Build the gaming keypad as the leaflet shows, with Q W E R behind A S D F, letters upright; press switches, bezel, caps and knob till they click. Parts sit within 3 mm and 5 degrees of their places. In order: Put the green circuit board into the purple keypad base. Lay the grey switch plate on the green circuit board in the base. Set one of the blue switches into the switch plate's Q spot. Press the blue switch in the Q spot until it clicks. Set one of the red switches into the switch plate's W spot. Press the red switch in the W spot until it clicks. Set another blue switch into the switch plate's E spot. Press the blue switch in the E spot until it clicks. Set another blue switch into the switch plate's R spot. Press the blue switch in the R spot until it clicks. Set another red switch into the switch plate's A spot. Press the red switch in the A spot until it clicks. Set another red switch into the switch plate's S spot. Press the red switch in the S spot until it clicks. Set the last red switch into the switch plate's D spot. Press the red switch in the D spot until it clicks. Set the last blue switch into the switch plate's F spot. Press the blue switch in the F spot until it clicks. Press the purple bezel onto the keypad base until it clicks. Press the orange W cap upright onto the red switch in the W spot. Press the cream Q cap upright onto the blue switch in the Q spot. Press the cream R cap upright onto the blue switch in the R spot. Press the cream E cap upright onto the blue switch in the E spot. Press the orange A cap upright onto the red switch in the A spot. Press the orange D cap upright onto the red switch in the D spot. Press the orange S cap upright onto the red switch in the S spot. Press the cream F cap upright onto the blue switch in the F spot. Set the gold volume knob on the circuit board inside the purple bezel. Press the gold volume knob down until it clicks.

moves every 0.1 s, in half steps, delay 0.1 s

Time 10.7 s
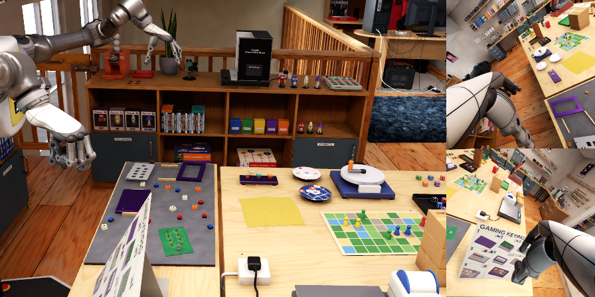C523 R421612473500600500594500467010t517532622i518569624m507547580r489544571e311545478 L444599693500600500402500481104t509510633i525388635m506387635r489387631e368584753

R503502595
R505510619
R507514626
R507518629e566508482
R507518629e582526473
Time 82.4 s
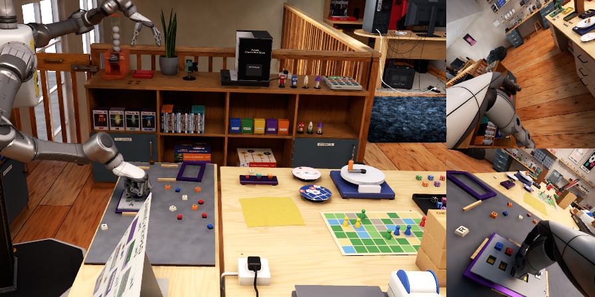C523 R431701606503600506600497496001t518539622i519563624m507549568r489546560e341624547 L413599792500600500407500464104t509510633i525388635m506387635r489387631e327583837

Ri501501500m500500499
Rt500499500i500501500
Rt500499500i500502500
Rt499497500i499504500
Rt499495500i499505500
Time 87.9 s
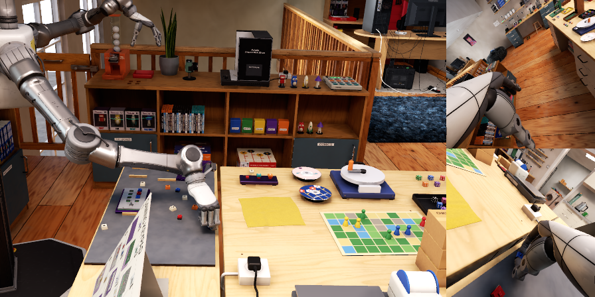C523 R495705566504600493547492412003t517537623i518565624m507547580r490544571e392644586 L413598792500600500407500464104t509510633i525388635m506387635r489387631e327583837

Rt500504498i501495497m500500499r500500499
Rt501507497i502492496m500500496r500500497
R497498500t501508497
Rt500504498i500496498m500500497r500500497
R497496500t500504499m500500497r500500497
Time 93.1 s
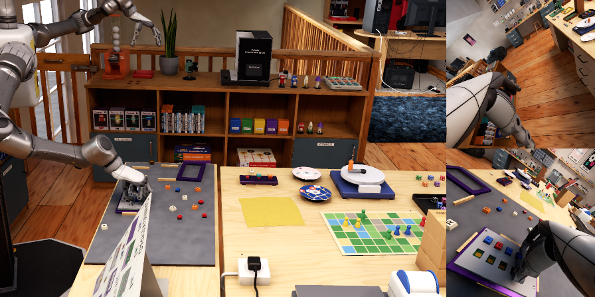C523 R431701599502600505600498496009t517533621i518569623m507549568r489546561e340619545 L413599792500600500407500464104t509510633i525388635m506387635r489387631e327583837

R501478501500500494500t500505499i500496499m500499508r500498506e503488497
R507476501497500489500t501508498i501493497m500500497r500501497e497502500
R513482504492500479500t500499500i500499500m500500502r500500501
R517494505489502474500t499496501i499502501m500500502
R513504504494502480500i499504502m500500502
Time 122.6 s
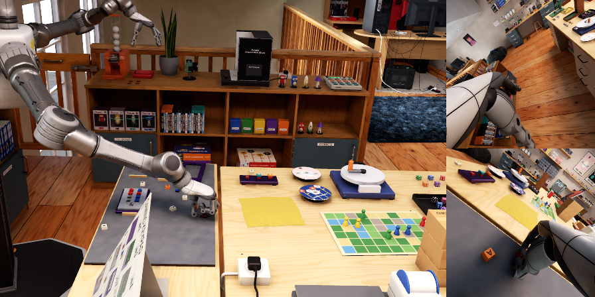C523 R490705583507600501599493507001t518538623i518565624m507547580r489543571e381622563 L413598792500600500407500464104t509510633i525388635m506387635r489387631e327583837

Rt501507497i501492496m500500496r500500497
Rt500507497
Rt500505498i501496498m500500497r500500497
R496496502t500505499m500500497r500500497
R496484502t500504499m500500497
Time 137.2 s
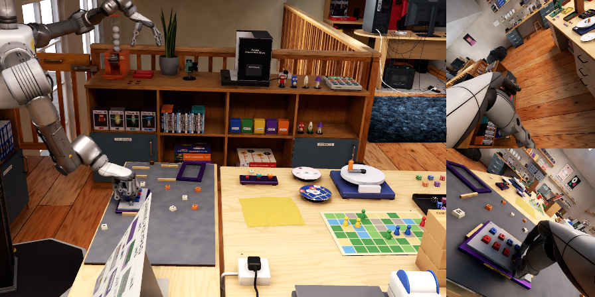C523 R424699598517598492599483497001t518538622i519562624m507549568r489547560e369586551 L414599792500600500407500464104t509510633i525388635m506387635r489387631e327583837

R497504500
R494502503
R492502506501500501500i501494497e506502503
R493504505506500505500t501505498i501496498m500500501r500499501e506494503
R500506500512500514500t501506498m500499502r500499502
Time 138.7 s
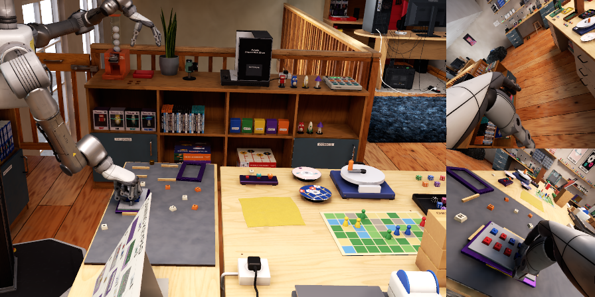C523 R424700598503600506600497496001t517537622i519561623m507548570r489546562e369582552 L413599792500600500407500464104t509510633i525388635m506387635r489387631e327583837

Rt500499500i500502500
Rt500499500
Rt499497500i499505501
Rt499495500i499507501
Ri498508501
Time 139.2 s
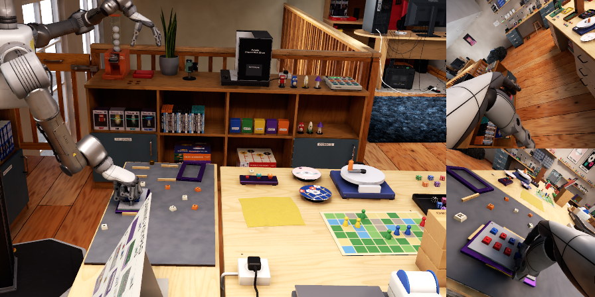C523 R424701598503600506600497496004t517535622i519562622m507548571r489546563e369582552 L413599792500600500407500464104t509510633i525388635m506387635r489387631e327583837

R499502499500500500500t499496500
R499500499i498508502
R500496500i499508503
R500488500
R504480501498500496500t500502500
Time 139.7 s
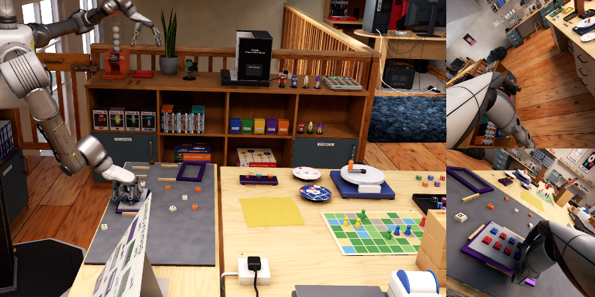C523 R424700598503600506600497496011t516530622i518567623m507548571r489546563e369582552 L413599792500600500407500464104t509510633i525388635m506387635r489387631e327583837

R507476504495500490500i499504502
R513484507492500479500i500499500m500499503r500499503
R516494509490502472500i500497499m500499506r500499505
R510504507494502480500t500501500m500500506r500499506
R504512504i500498499m500500506r500499505
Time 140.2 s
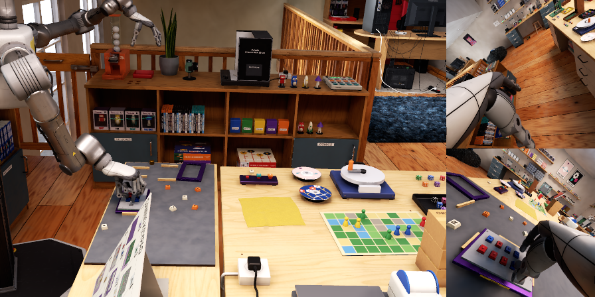C523 R428697599518598501598482496010t517532622i518570624m507547575r489545567e369583551 L413598792500600500407500464104t509510633i525388635m506387635r489387631e327583837

R500516500m500500502
R500524500t500501501i500499500m500500502
Rt500500502
R503516500t500500503
R503502500t499499505
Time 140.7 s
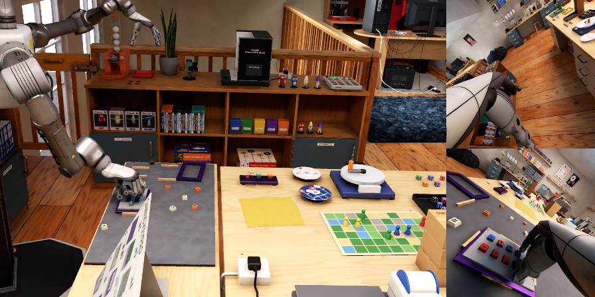C523 R428698599519598500598481496008t517534619i518569624m507547579r489544570e370586551 L413598792500600500407500464104t509510633i525388635m506387635r489387631e327583837

R503488500
R503488500
hold
Rt500500499
R494496500m500500501
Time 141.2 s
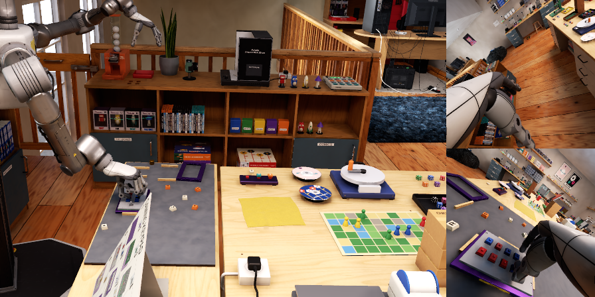C523 R429697599519598500598481496009t517533624i518569624m507547579r489544570e369584552 L414599792500600500407500464104t509510633i525388635m506387635r489387631e327583837

Rr500500501
Rt500500499
hold
R497498500
hold
hold
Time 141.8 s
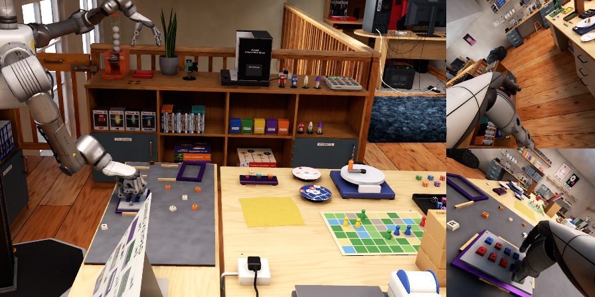C523 R428697599519598500598481496009t517533622i518569624m507547580r489544571e369584551 L414599792500600500407500464104t509510633i525388635m506387635r489387631e327583837

hold
R497484500
R496468496499498501500
R490454475500494508500
R484452455501490517500
R485468454499492516500
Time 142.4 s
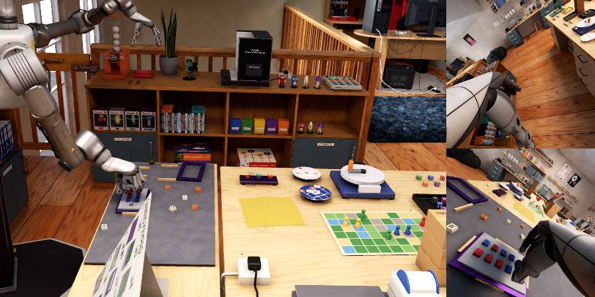C523 R428693598518598500598482497009t517533622i518569624m507547580r489544571e367577551 L414599792500600500407500464104t509510633i525388635m506387635r489387631e327583837

R489488468500494511500
R494498483
R497498494500498503500
hold
hold
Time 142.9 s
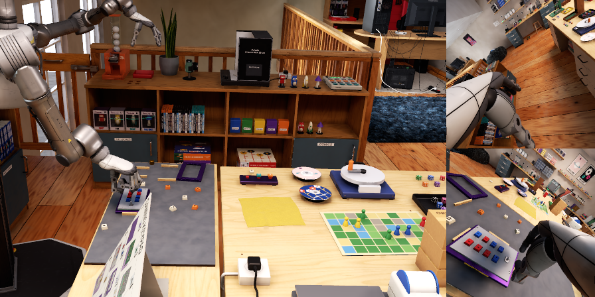C523 R425688590508600501600492502009t517533622i518569624m507547580r489544571e363568552 L414599792500600500407500464104t509510633i525388635m506387635r489387631e327583837

R497498500
hold
R497498500t500499501i500502502m499500501
Rt498492506i499511508m499501512
Rt495477512i502526512m498514536
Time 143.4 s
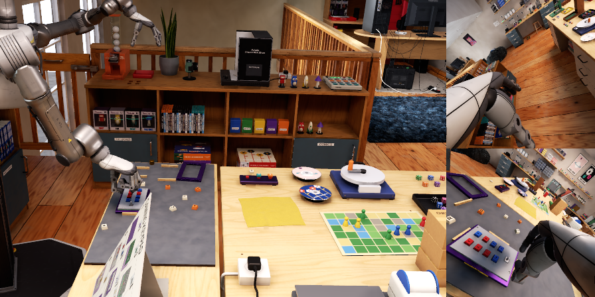C523 R425688590507600501600493503010t517532623i518570625m507547580r489544571e363568552 L414599792500600500407500464104t509510633i525388635m506387635r489387631e327583837

Rt493464510i506536509m498546551
Rt494467504i508531502m499561541
Ri506514499m502549519
Rt499491499i503506499m502527503
Rt499496500
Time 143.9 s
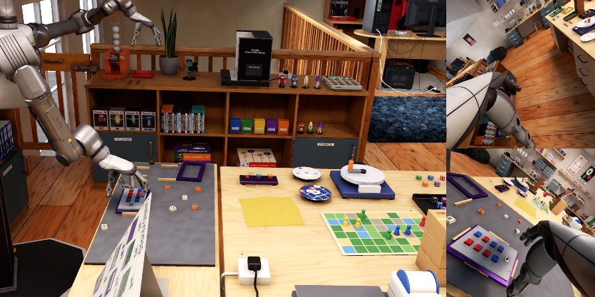C523 R425688590507600501600493503099t509493633i525610635m506606636r489544571e363568552 L414599792500600500407500464104t509510633i525388635m506387635r489387631e327583837

hold
hold
R505492513500502500500
R515486530
R534484558500504500500
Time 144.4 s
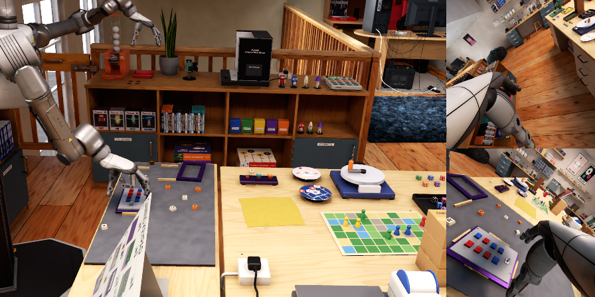C523 R426687590507600501600493502104t509490633i526612635m506612636r489544571e363568552 L413598792500600500407500464104t509510633i525388635m506387635r489387631e327583837

R549486583500506500500
R558490600500506503500
R560492607500506503500e566572520
R561494608499506501500e576572529
R563496609499508499500e585574543
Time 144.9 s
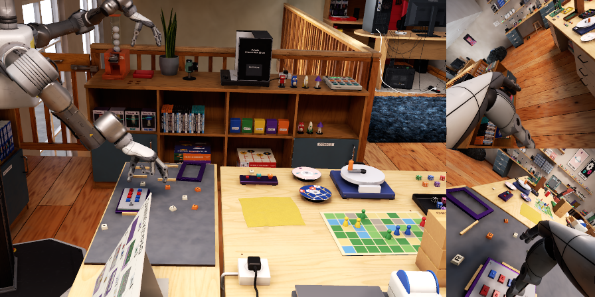C523 R440685615505600502600496497104t509490633i526612635m506612636r489544571e373580554 L414599792500600500407500464104t509510633i525388635m506387635r489387631e327583837

R563500609500508500500
R563502609500506500500
R563504609500506500500
R563506609500508500500
R561510608500508500500
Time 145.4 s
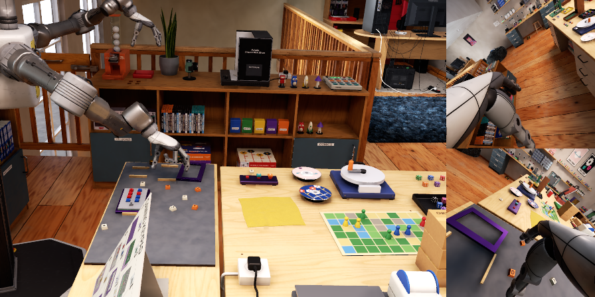C523 R458686643503600502600497490104t509490633i526612635m506612636r489544571e394598568 L414599792500600500407500464104t509510633i525388635m506387635r489387631e327583837

R561514605500506500500e572552599
R558522600500506500500e562546598
R552528588499506499500e551546596
R535530562500504497500
R518526533
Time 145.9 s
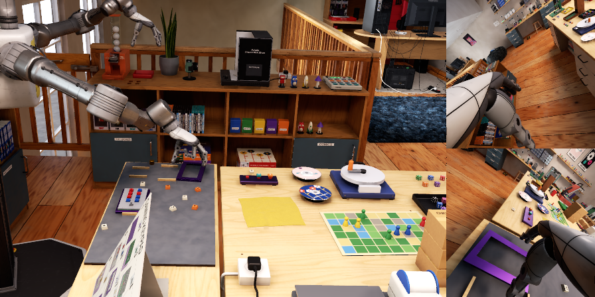C523 R473692669501600501599499485104t509490633i526612635m506612636r489544571e412612592 L414599792500600500407500464104t509510633i525388635m506387635r489387631e327583837

R506516511501502499500
hold
hold
hold
hold
hold
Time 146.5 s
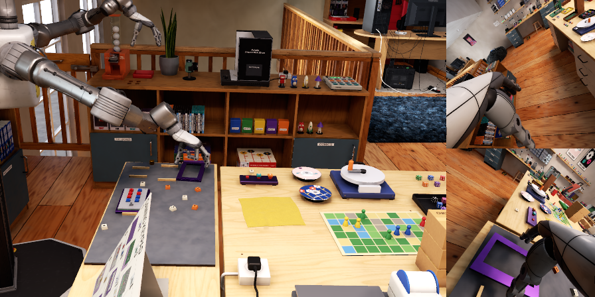C523 R475695671501600501599499484104t509490633i526612635m506612636r489544571e413616597 L413599792500600500407500464104t509510633i525388635m506387635r489387631e327583837

R500506500500500497500
R500516500
R500524500
R499526501
R500522500
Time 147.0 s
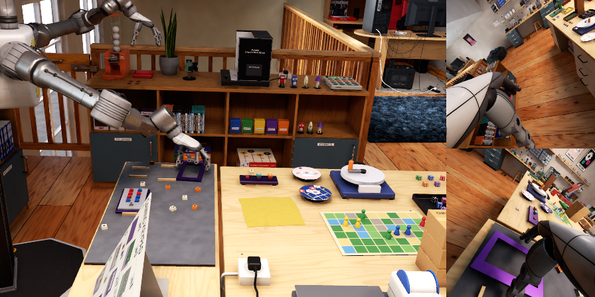C523 R475699672502600501599498484104t509490633i526612635m506612636r489544571e413618598 L413599792500600500407500464104t509510633i525388635m506387635r489387631e327583837

R499518499
R496510499
hold
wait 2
Rt501505501i500497501m500496500
Rt501506501i500496501m500494500
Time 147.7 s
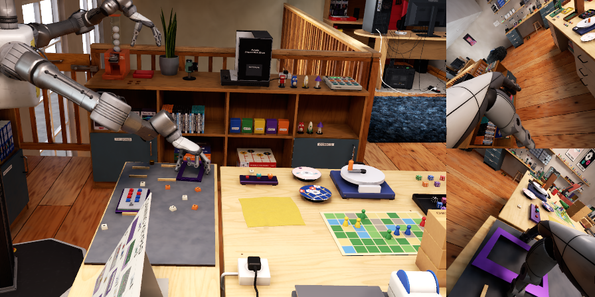C523 R475703672503600501599497484104t509490633i526612635m507613635r489544571e412621599 L413599792500600500407500464104t509510633i525388635m506387635r489387631e327583837

Ri500496500
Rt501505500m500495500
Rt501505500i500497499m500494500
Rt501505500i500495500
Rt500501500i500494500m500499500
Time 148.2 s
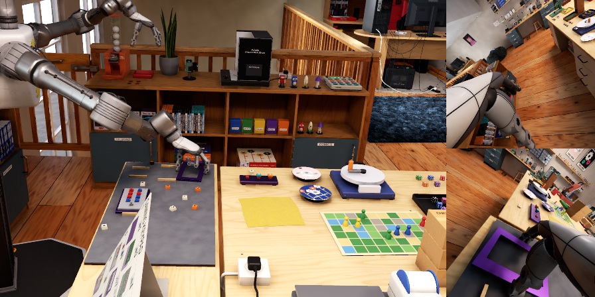C523 R475702672503600501599498484096t510495633i526606635m507607635r489544571e412621599 L413599792500600500407500464104t509510633i525388635m506387635r489387631e327583837

Rt500507502i500498501m500497501
Rt501515502i500496501m500493501r500500497
Rt501524502i499492502m500490501
Rt501523501i499490501r500500497
Rt501522501m500489500r500500497
Rt500521501r500500497
Rt500521501r500500497
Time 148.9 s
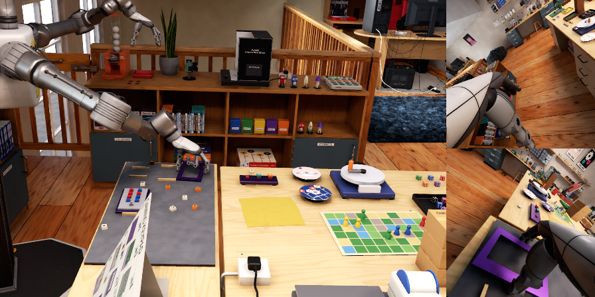C523 R475702672502600501599498484093t510497634i526605635m507606635r489544568e412621599 L413599792500600500407500464104t509510633i525388635m506387635r489387631e327583837

Rt500522501m500490500r500501497
R499494499t500522501r500501497
R500480500t500522501r500501497
R497460494t500521501r500501497e504472490
R487440485500498500500t500521501e500458476
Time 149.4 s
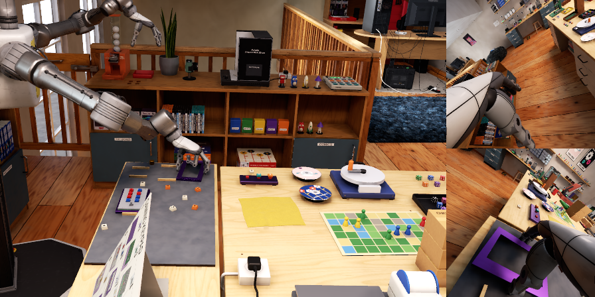C523 R475702671502600501599498484092t510497634i526605635m507606635r489545563e413620598 L413599792500600500407500464104t509510633i525388635m506387635r489387631e327583837

R473432464t500521501r500501498e490452455
R455440442500496500500t500521501r500501499e475452436
R444452424500496500500t500521501e461454424
R440464418500496500500t500521501e453454421
R440474415500496500500t500521501e447454424
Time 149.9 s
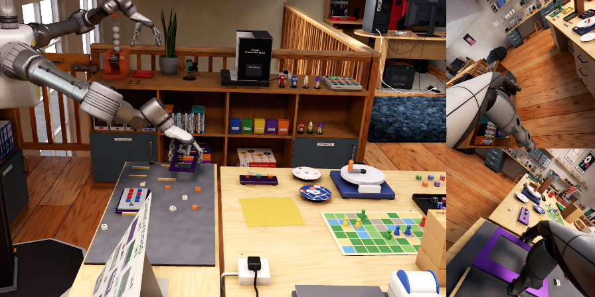C523 R467687660503600501599497486092t510497634i526605635m507606635r489546560e407608584 L413598792500600500407500464104t509510633i525388635m506387635r489387631e327583837

R437482412500494503500t500521501e442452427
R436488414500494503500t500521501e438452432
R434492412500496500500t500521501e435452438
R436496414500496500500t500521501
R436502414t500521501
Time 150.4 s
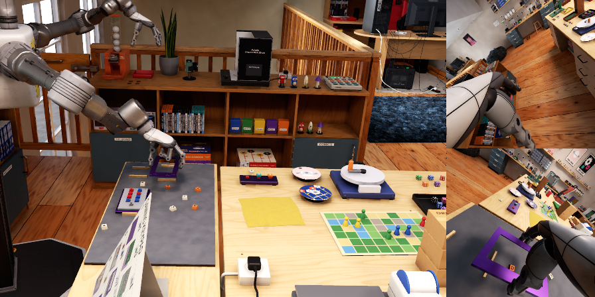C523 R451683638504600502599497490092t510497634i526605635m507606635r489546560e391595565 L413598792500600500407500464104t509510633i525388635m506387635r489387631e327583837

R436506414499496501500t500521501
R436510414500494500500t500521501
R437518418501494501500t500521501
R442526425t500521501
R455530442499498501500t500521501
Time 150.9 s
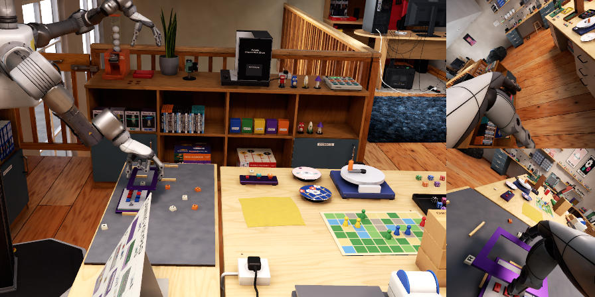C523 R434685615504600502600497495092t510497634i526605635m507606635r489546560e373581554 L413599792500600500407500464104t509510633i525388635m506387635r489387631e327583837

R473530464500498500500t500521501
R488522484t500521501
Rt500521501
R497498500499500501500t500521501
Rt500521501
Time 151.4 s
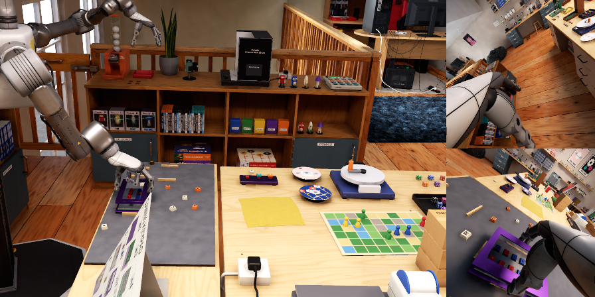C523 R428692606503600502600497496092t510497634i526605635m507606635r489546560e369580552 L414599792500600500407500464104t509510633i525388635m506387635r489387631e327583837

Rt500521501
Rt500521501
R496500502t500521501
R496502502500500503500t500521501
R496512502t500521501
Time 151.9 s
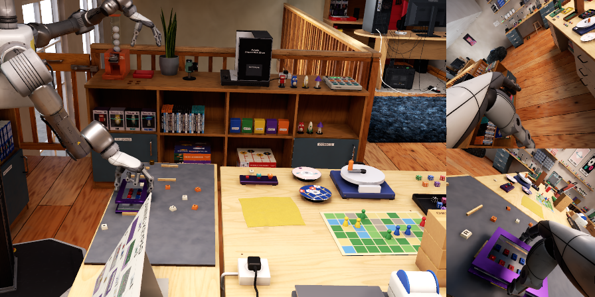C523 R427692606502600502600498496092t510497634i526605635m507606635r489546560e369580552 L414599792500600500407500464104t509510633i525388635m506387635r489387631e327583837

R497524500t500521501
R497528500t500521501
R497520500t500521501
R497510500t500521501
R497506500t500521501
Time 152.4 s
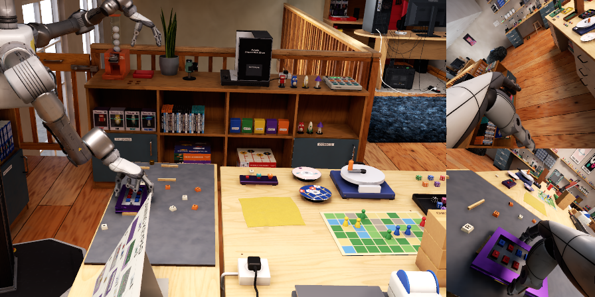C523 R427698606501600502600499496092t510497634i526605635m507606635r489546560e371585552 L414599792500600500407500464104t509510633i525388635m506387635r489387631e327583837

R497504500t500521501
R497502500t500521501
Rt500521501
R497500500t500521501
Rt500521501
Rt500521501
Rt500521501
R497504500t500534500i499483502m499483500r500500501
R499508501t502551495i499474501m499474498
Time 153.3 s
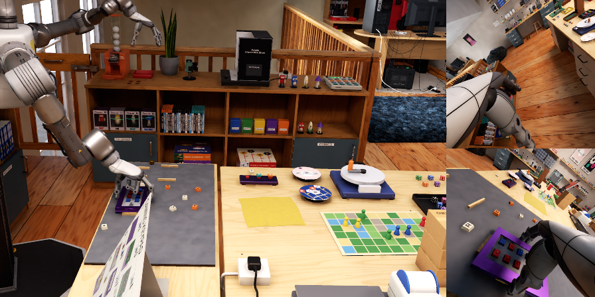C523 R427699606502600502600498496092t510497634i526605635m507606635r489546560e371586552 L413599792500600500407500464104t509510633i525388635m506387635r489387631e327583837

R497512500t503553494i499474501
R497518500t503554493i499473500m500473497e512512505
R497524500t503554493i498473501r500500499
R497528500t504554493
R497528500t504554493m499474498
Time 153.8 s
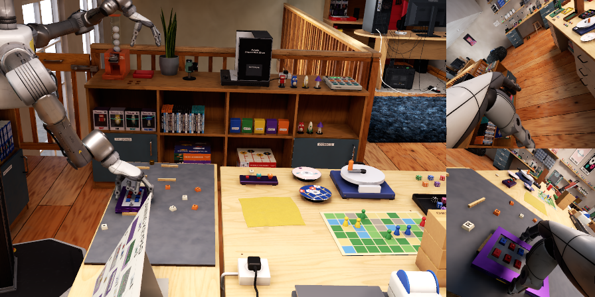C523 R427700606502600502600498496091t510497634i526604635m507605635r489546561e372587553 L413599792500600500407500464104t509510633i525388635m506387635r489387631e327583837

Rt504554493
R499520499t504554493
R499508499t504554493
R499496499t504554493
R497486500t504554493
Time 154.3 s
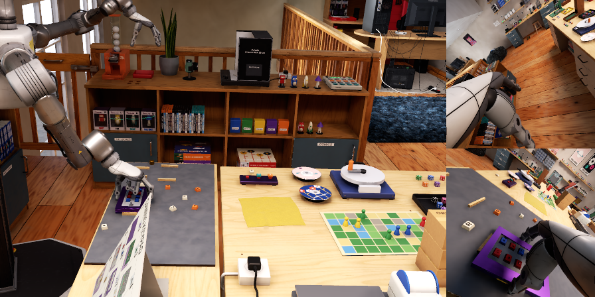C523 R427700606502600501600498496091t510498634i526604635m507606634r489546560e372587553 L413599792500600500407500464104t509510633i525388635m506387635r489387631e327583837

R497482500t504554493
Rt504554493
Rt504554493
R497490503t504554493
Rt504554493
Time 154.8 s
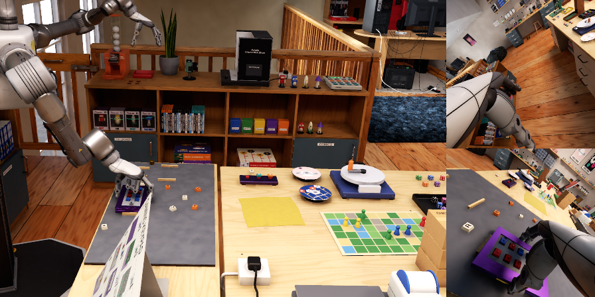C523 R427699606501600502600499496091t510498634i526604636m507606635r489546560e371585553 L414598792500600500407500464104t509510633i525388635m506387635r489387631e327583837

Rt504554493
Rt504554493
R497496500t504554493
R496502502t504554493
R496506502t504554493
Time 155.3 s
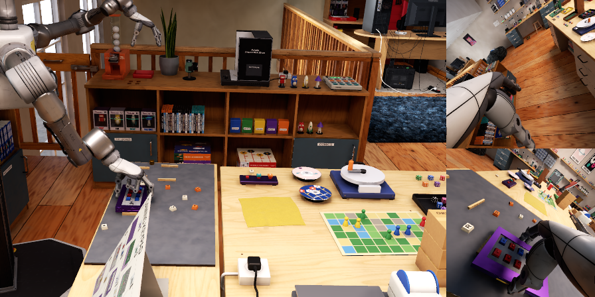C523 R427699606501600502600499496091t510498634i526604636m507606635r489546560e371585553 L414598792500600500407500464104t509510633i525388635m506387635r489387631e327583837

R496504502t504554493
Rt504554493
Rt504554493
Rt504554493
Rt502539498i498481501m500481499
Rt500511501i499495501m500494500
R499496501t500499500i500501500m500501500
hold
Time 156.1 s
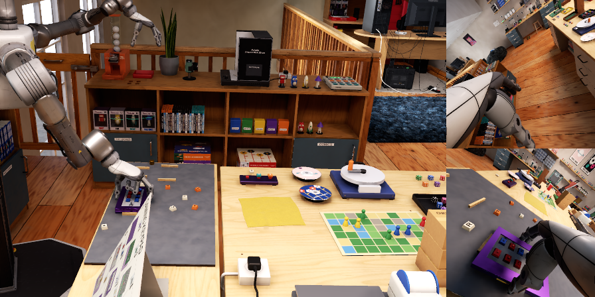C523 R427700606502600502600498496091t510498634i526605635m507606635r489546560e372586553 L413599792500600500407500464104t509510633i525388635m506387635r489387631e327583837

R497494500i500501500m500501500
R497494500t500501500
R497492500t500498500i500503500m500503500
R497482500t499495500i500505500m500506501r500499504
R497468497t499494499r500497507
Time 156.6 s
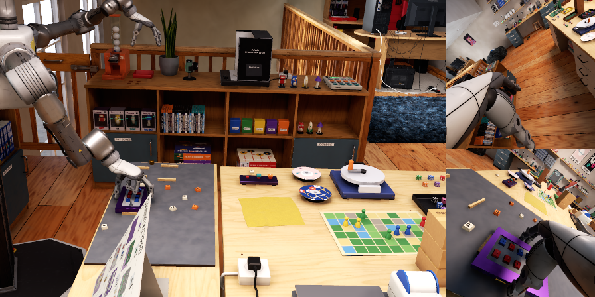C523 R427699606501600502600499496097t509495633i526608635m507609635r489546560e372585553 L414599792500600500407500464104t509510633i525388635m506387635r489387631e327583837

R497454486500498497500t500497499m500502500r500498508
R494448468498496496500r500499506
R491456442498494493500t500501501i499500500r500500504
R488470427498492493500
R487488437498492496500r500500502
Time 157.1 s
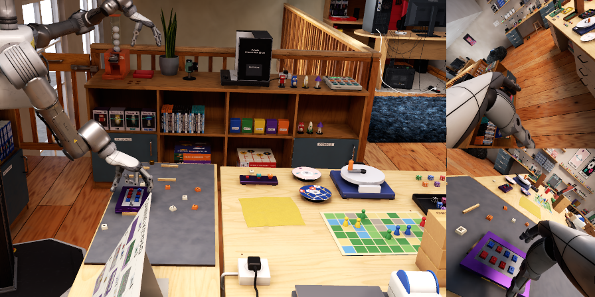C523 R427689601504600501600496498104t509489632i526612635m507613635r489544569e366573552 L414599792500600500407500464104t509510633i525388635m506387635r489387631e327583837

R491500459500496497500
R495502482
hold
hold
hold
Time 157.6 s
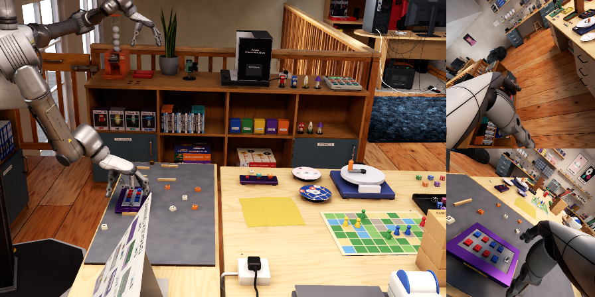C523 R425688590507600501600493502104t509490633i525612635m507613635r489544571e362568552 L414599792500600500407500464104t509510633i525388635m506387635r489387631e327583837

hold
Ri499500500m499491500
Ri495500500m498468493
Ri493500499m498444471
Ri493500499m500447455
Rm504468455
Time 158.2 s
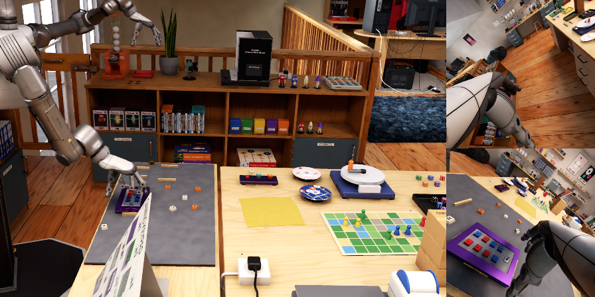C523 R425688590507600501600493502089t509490633i521612635m503579627r489544571e362568552 L414599792500600500407500464104t509510633i525388635m506387635r489387631e327583837

Ri498501500
hold
Rm500500496
hold
R499496499t501504501i500498501
R498492490499508499500t501508501i499494501
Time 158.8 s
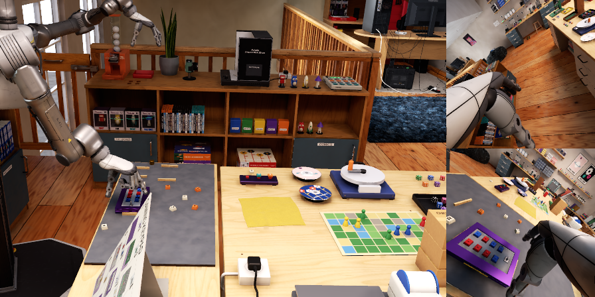C523 R425688590507600501600493502074t509490633i517613634m507547580r489544571e362568552 L414599792500600500407500464104t509510633i525388635m506387635r489387631e327583837

R501488479499522499500t502510501i500491501
R501488460500540500500t502511500i500491500
R500488443500556500500t502510500i500495499
R500492432500566500500t502509500
R501494428497570500500t502509500i500496499
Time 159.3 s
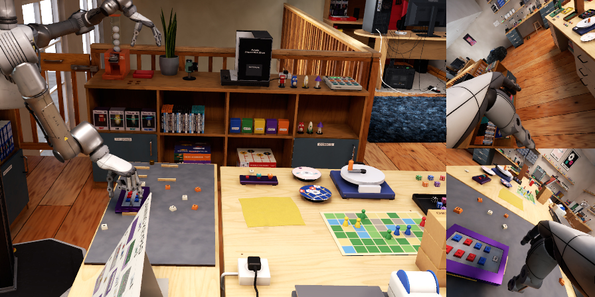C523 R426686583507600499598493482055t511502634i516600637m507547580r489544571e361566552 L413599792500600500407500464104t509510633i525388635m506387635r489387631e327583837

R503496426497570500500t502510500i500493500
R501498428497572500500t502510500i500490500
R503500429497572500500t502510500i500489500
R503500429497570500500t502509500i500489500
R504500428497570500500t501508500i500490500
